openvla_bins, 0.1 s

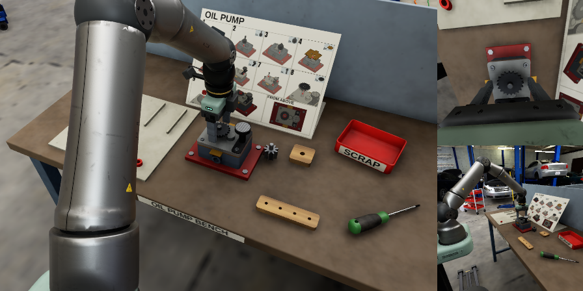R 3 -47 963, 1 71 70, 43 -64 64, 76. Camera 741, -1 -71 -70

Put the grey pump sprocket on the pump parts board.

128 129 129 128 128 128 176
